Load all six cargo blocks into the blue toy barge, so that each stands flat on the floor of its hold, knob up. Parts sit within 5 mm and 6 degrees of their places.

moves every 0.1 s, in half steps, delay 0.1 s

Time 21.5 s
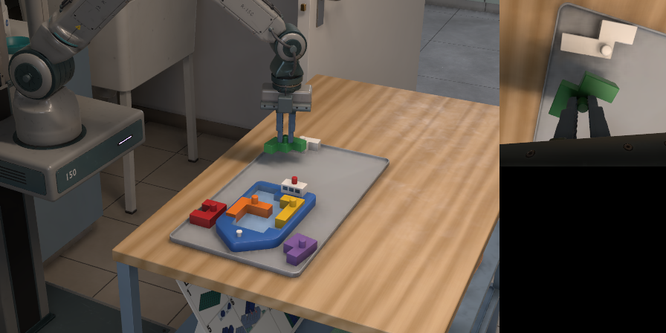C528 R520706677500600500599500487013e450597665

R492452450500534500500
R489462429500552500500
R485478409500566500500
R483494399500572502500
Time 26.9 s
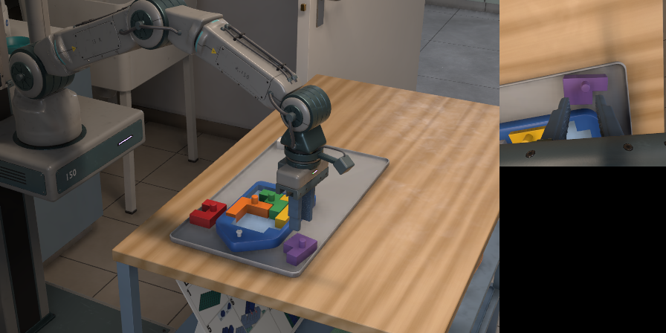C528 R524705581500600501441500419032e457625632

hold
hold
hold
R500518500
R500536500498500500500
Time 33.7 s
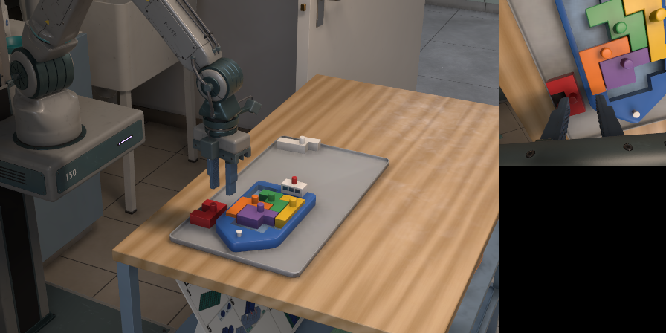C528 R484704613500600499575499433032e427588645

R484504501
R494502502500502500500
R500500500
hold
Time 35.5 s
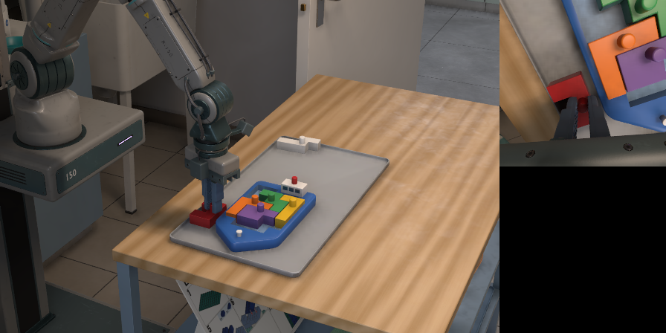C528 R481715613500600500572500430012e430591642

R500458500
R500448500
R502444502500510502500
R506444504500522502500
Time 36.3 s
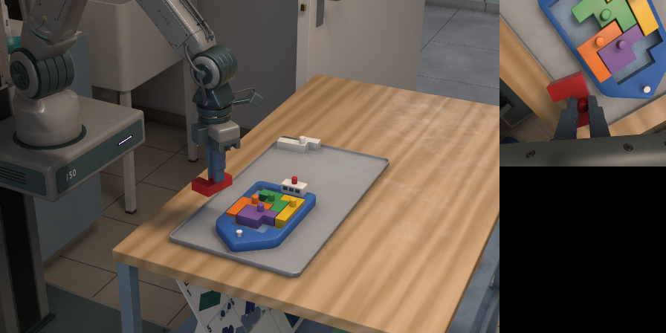C528 R483698615500600500547500412012e424584650

R523500518500592500500
R521502518500592500500
R521500518500592500500
R521500517500594500500
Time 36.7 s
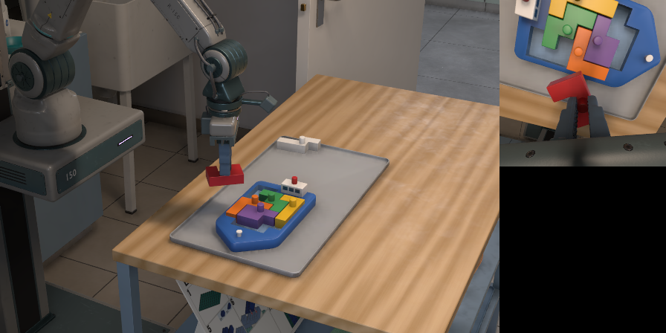C528 R488697619500600500483500401012e429585656

R523500516500594500500
R523500516500592500500
R521500518500592500500
R521500518500594500500
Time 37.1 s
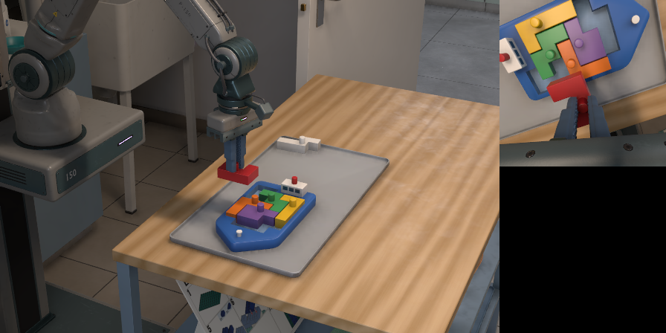C528 R493696623500600500419500441012e435586662

R521500518500594500500
R521500517500592500500
R521502517498592498500
R521504518498592498500
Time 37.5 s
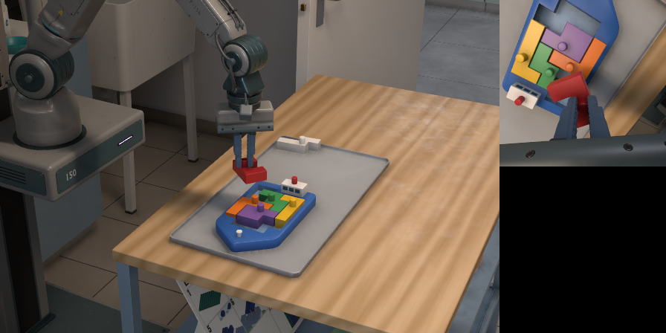C528 R497697627499600500400499497012e438588667

R519508519500586500500
R517510515500576500500
R513510509500556500500
R508506505500536498500
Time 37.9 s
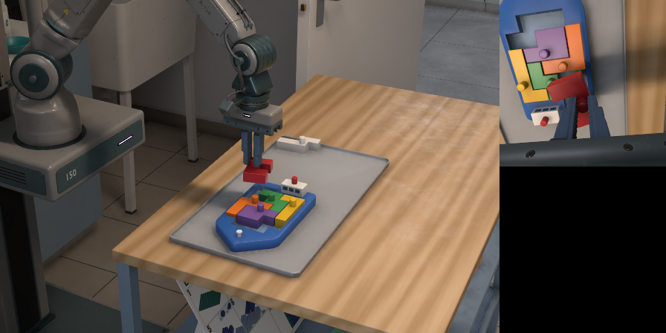C528 R501698630499600500417500556012e443590673

R504502502500518498500
R500502500500506500500
hold
hold
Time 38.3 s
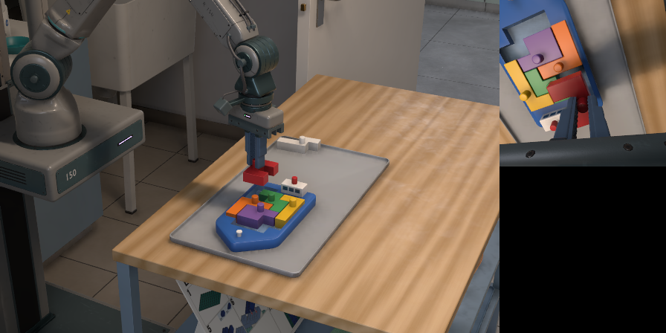C528 R503699631500600499428500569012e445591675

R500516500
R500530502
R500536502
R498530500
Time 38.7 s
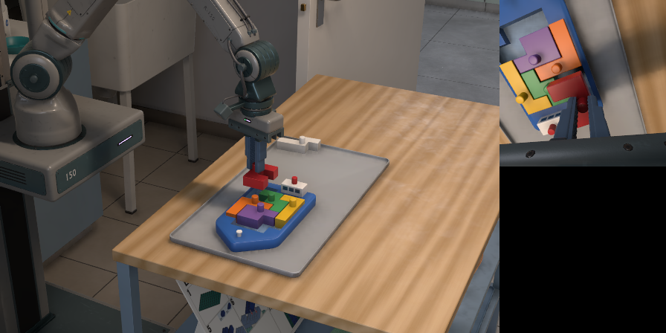C528 R503702631500600500428500569012e446592674

R498524498
R500522500
R500520500
R500518500
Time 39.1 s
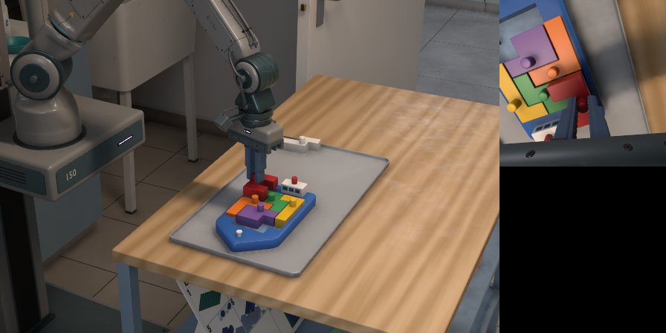C528 R503708631500600500428500569012e449595673

R498518500
R500516500
R500514500
R500510500
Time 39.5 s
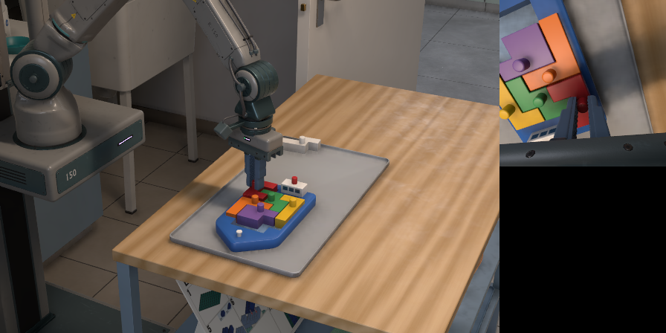C528 R502712631500600500428500569012e450596673

hold
R500502500
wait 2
R500502500502500500510
hold
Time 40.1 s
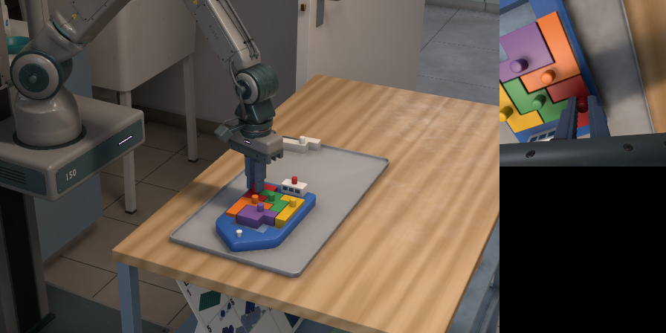C528 R502713631500600499428500569012e451597672

hold
hold
R500494500
R500486500
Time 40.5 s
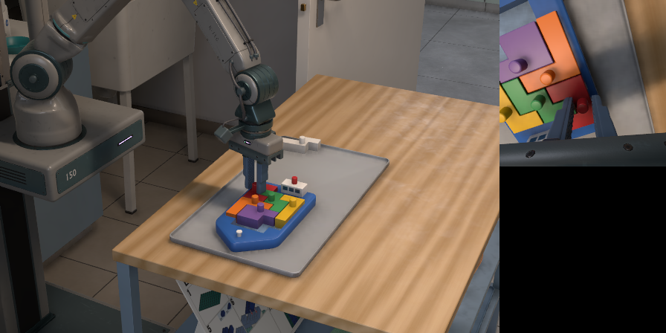C528 R503713631500600500428500569022e451597672

R500472500
R500460500
R502458504498496500510
R505466514500490502500
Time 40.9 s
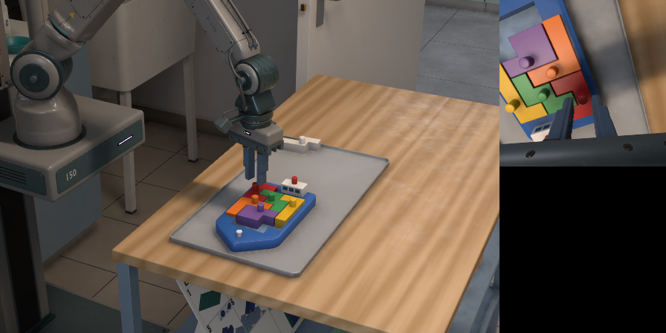C528 R503707631500600500428500569022e449595673

R514474533500474502500
R526482554500456500500
R535490574500442500500
R540496585500432500500
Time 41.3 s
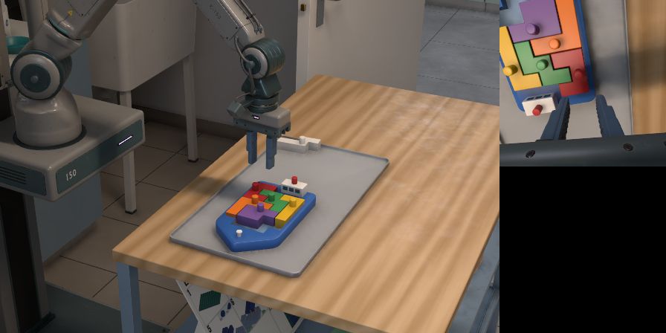C528 R506702640500600500413500550032e446592676

R543500589500426500500
R543500593500424500500
R543500593502426500500
R543500593502426500500
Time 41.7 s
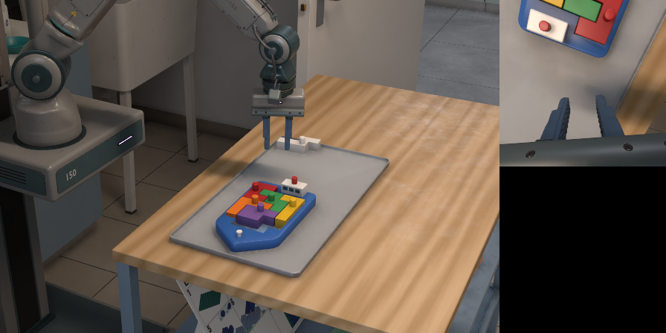C528 R515702659499600499400499498032e447593680

R543502591500426500500
R543506591500426500500e522520526
R540508587502430500500
R536512580502436500500
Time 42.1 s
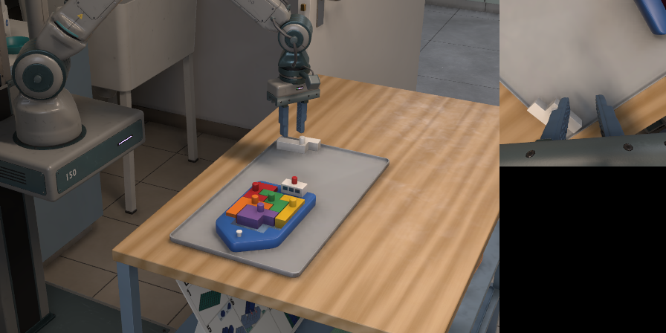C528 R525702679499600499416499446032e451596685

R529510564500448500500
R521508547500464498500
R512506525502480498500
R505502508502492500500
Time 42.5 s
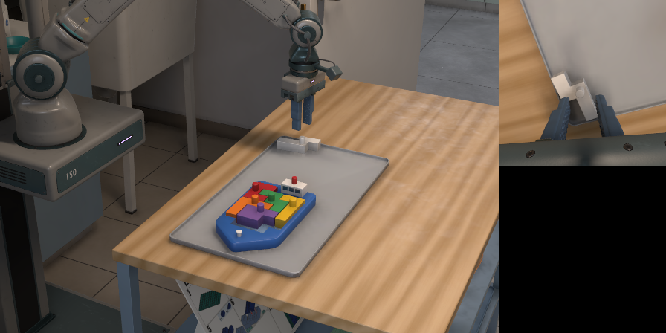C528 R530705691500600500440500420032e455601688

R500500500500498500500
R500500500
hold
R500508498
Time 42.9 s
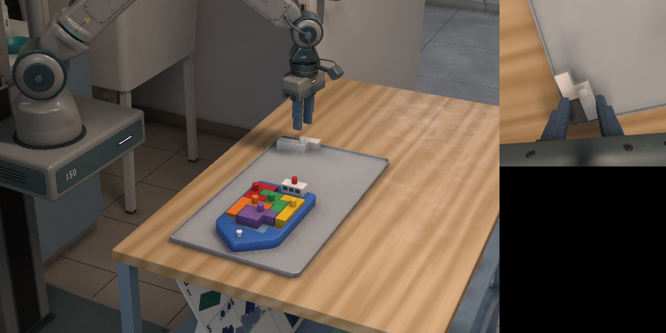C528 R530705691500600500441500420032e455601688

R500526500
R500540500
R498542500
R498534498
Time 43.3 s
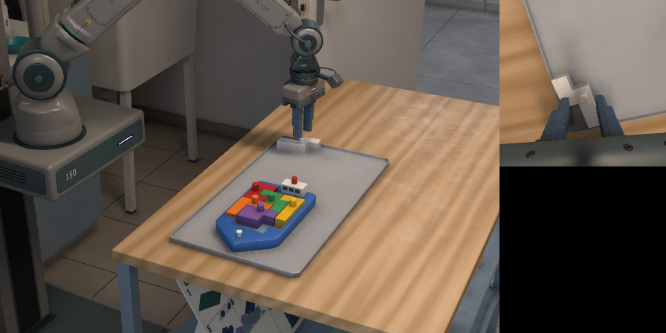C528 R530711691500600500440500420032e457603688

R498522500
R500512500
R500504500
hold
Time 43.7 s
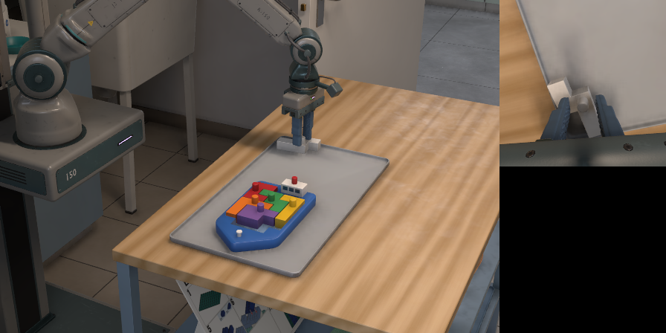C528 R530715691500600500440500420032e459605688

R500500500500500500468
hold
hold
hold
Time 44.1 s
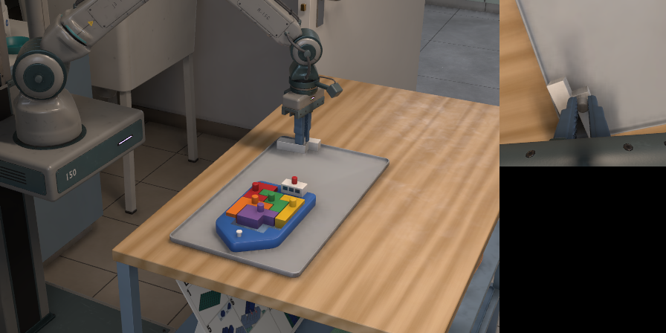C528 R530715691500600500440500420012e459605688

R500498500
R500488500
R500474500
R500458498
R500448496
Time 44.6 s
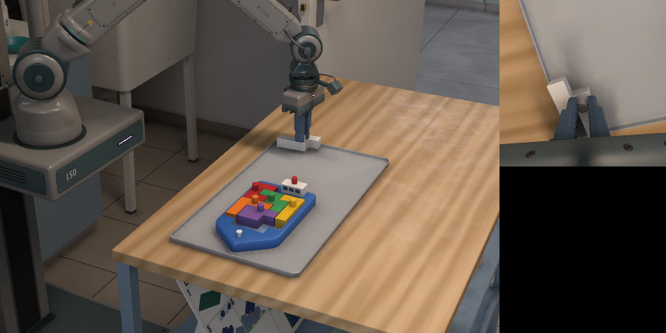C528 R530713691500600500440500420012e458604688

R497444488
R492444475
R486452447500502500500
R478462423
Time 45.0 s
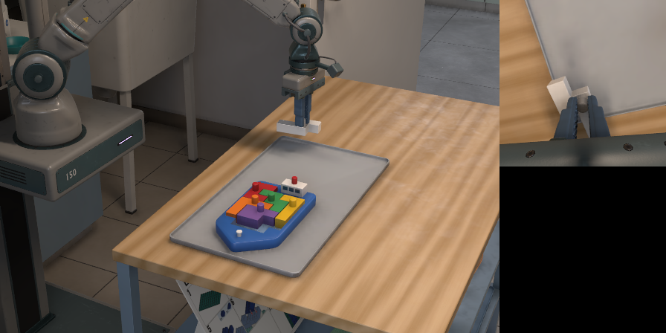C528 R530701689500600500440500420012e454599687

R475480404500504500500
R472494394
R470500390500504502500
R470500390
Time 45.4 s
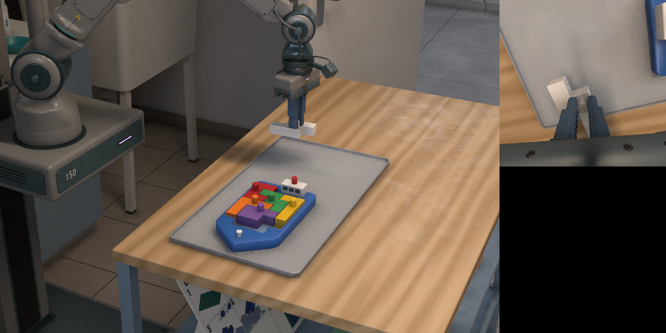C528 R525696670500600500439500421012e449594678

R470500390500504500500
R470500390
R470500390498504500500
R470500390498504500500
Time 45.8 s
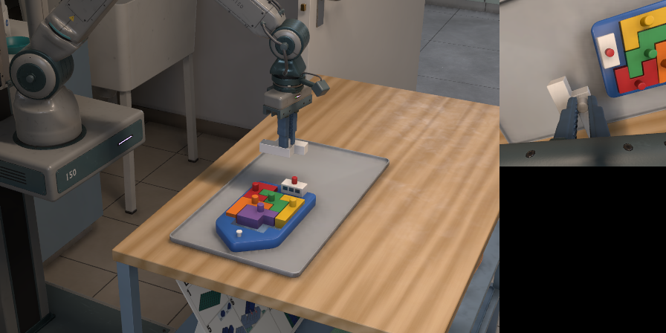C528 R518696646500600500437500423012e446593668

R470500392500504500500
R470500390500504500500
R470502390
R470504392500502500500
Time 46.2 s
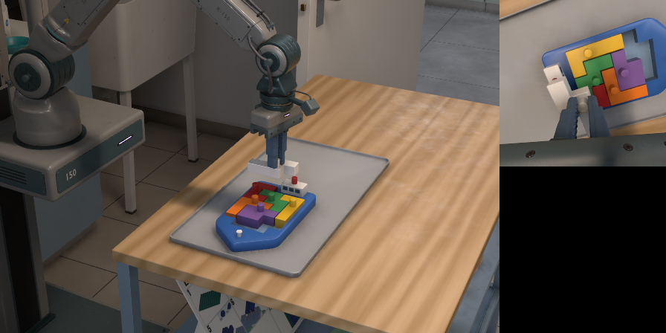C528 R512696623500600500434500425012e445594658

R473508400500504500500
R476510412
R481510435498502500500
R489508459
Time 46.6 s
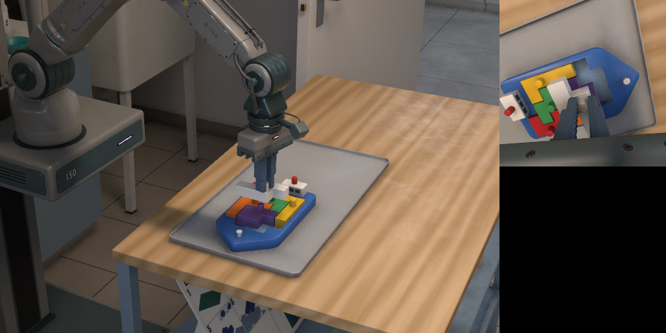C528 R506698602499600500433500426012e444598648

R495504480
hold
hold
hold
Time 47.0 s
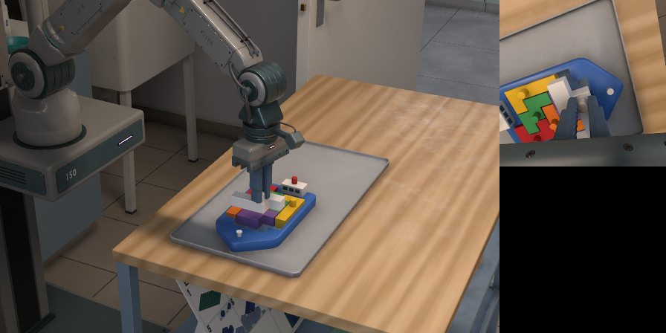C528 R505699596499600499433499426012e444600645

R500516502
R502530502502500500500
R502536502
R500530500
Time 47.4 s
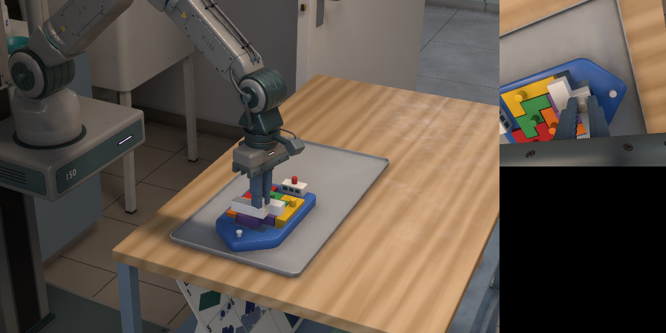C528 R505703597499600500433500426012e445601644

R498524500
R500520500
R500520500
R500520500
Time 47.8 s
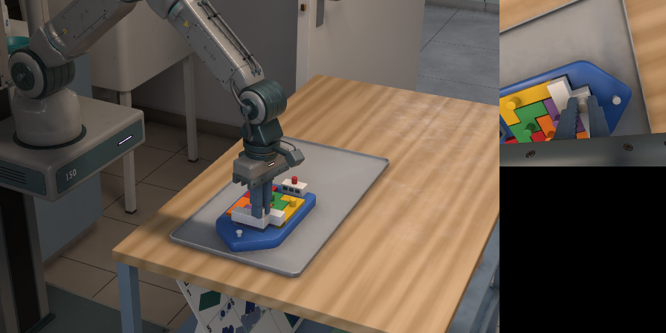C528 R505709597499600500433500426012e447604643

R500518500
R500516500
R498514500
R498510500
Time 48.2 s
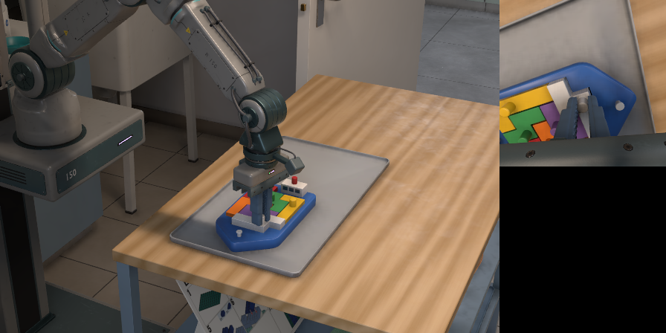C528 R505712597499600500433500426012e448605642

R500506500
hold
hold
R500502500500500500510
hold
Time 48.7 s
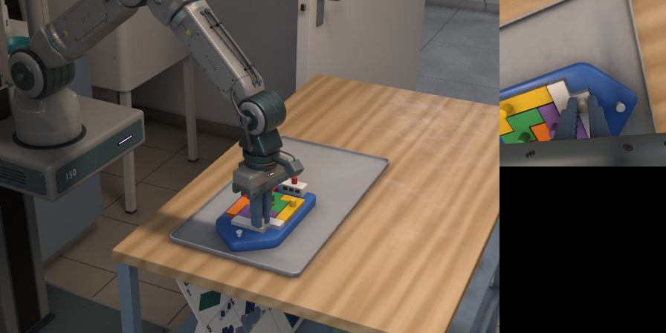C528 R505713597499600500433500426013e448606642

hold
hold
R500494500
R500486498
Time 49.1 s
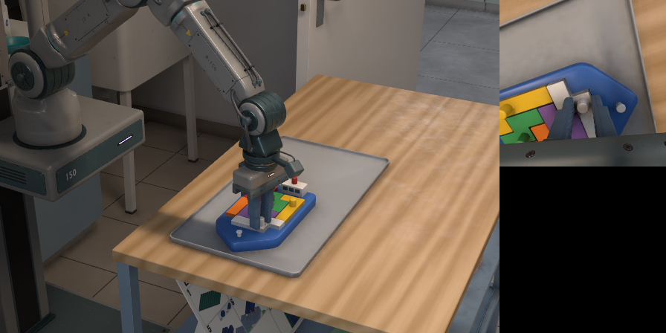C528 R505713597499600500433500426022e448606642

R500472498
R500458500
R496444504500500500538
R487436509
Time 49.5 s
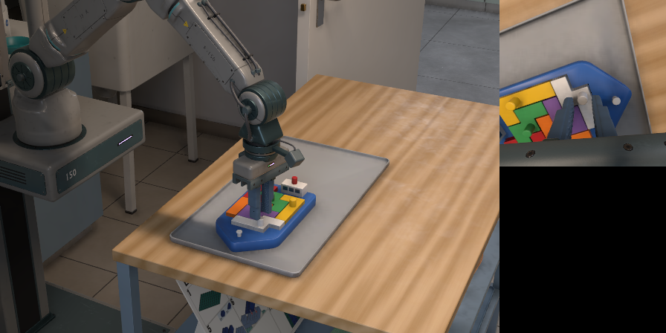C528 R505706597499600500433500426023e447603643

R473430518
R458430529
R443434542
R430442551
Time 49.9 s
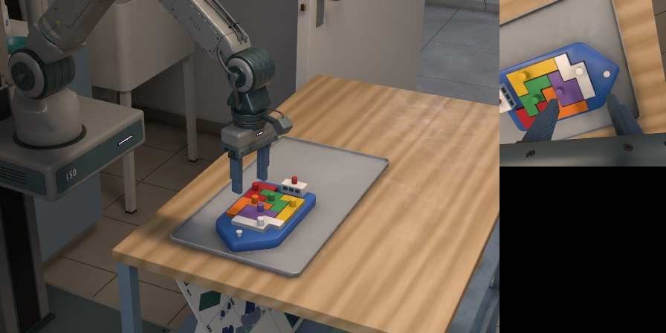C528 R498692601500600500433500426060e439594648

R426454554
R426466552
R439478543
R458488529
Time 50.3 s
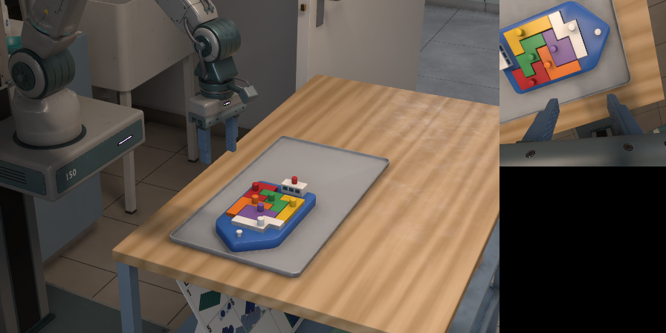C528 R482683612500600500433500426060e424582658

R477496516
hold
hold
R500500500
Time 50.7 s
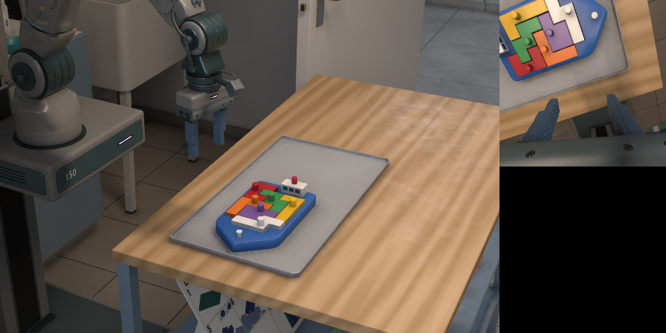C528 R478682615500600500433500426060e419579661

hold
hold
hold
hold
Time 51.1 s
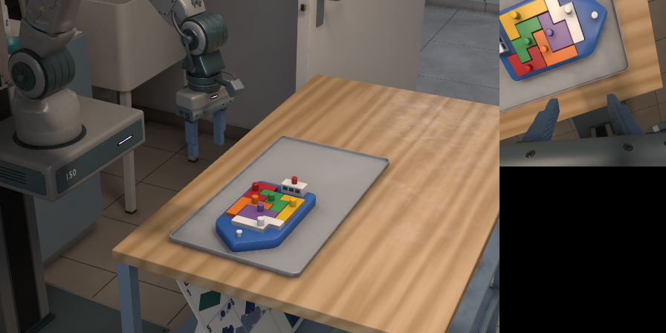C528 R478682615500600500433500426060e419579661

hold
hold
hold
hold
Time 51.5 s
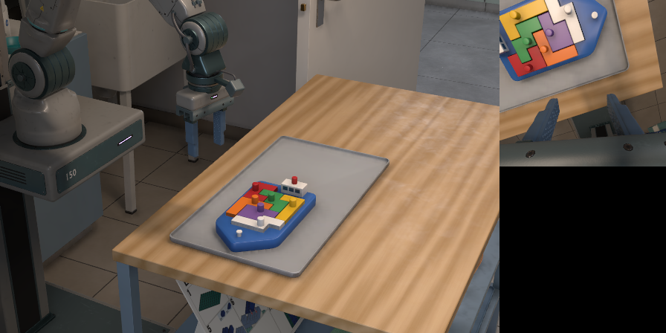C528 R478682615499600500433500426060e419579661

done
